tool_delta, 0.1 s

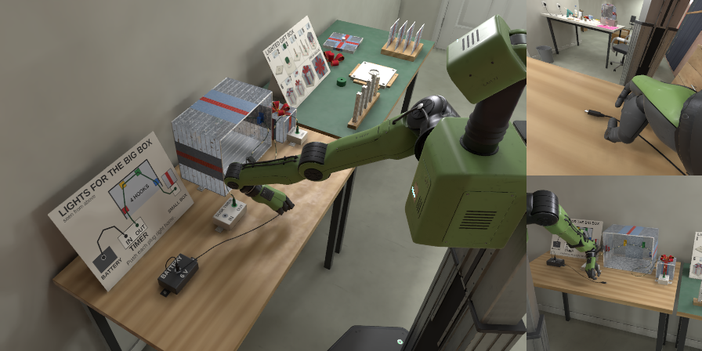R 53 1107 1025, 24 91 33, 86 -5 -50, 14, tips 17 27 106, 17 68 108, 6 43 74, -10 40 66. Base. Camera 1133, 0 68 73, 100 1 0

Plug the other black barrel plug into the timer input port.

R511502518502498495497t500502500i500498500m501500500r500501499 B500500500
